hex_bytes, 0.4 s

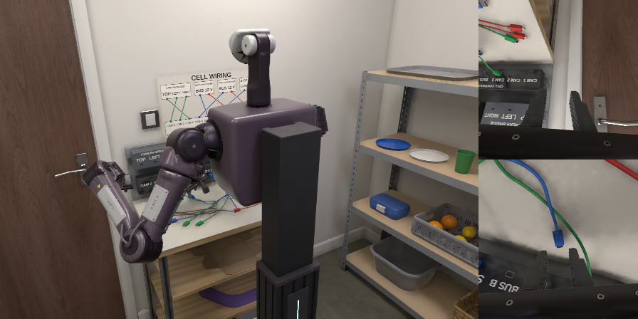R -244 732 1479, -21 78 58, -70 30 -65, 28. L -477 584 1193, -21 64 74, -96 0 -28, 31. Base. Camera 792, -1 36 93, 100 2 0

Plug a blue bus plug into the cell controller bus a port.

81780B95F7E87C37E8BE3800800800800800800B88800800800
